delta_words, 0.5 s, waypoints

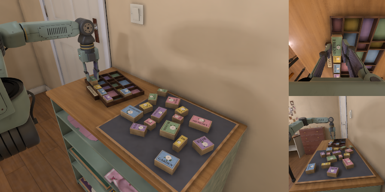R -266 431 865, 0 100 0, 83 0 56, 29. Base. Camera 494, 0 53 84, 100 0 0

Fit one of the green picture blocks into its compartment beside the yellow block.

R down 19 tipaway 0 close 11 B499500500
